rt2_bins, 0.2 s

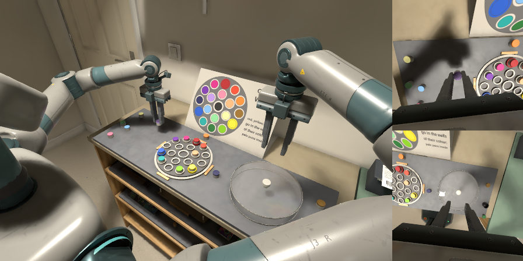R 560 -269 248, 0 0 -100, 0 -100 0, 44. L 624 268 91, 0 1 -100, 11 -99 -1, 25. Base. Camera 54 -364 664, 64 47 -61, 58 -81 -1

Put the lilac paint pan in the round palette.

0 128 128 128 128 128 128 167 118 92 128 128 128 136 255 128 128 128
